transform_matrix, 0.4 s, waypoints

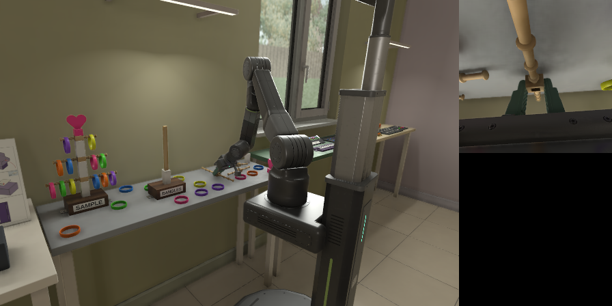R 561 -149 28, 70 -7 -71, 10 100 0, 23. Base. Camera -394 853 522, 63 -73 -27, -75 -66 3
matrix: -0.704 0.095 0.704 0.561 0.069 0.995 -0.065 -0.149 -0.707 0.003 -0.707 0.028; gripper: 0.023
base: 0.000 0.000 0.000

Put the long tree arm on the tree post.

matrix: -0.640 -0.332 0.693 0.574 -0.229 0.943 0.241 -0.071 -0.734 -0.004 -0.679 0.132; gripper: 0.000
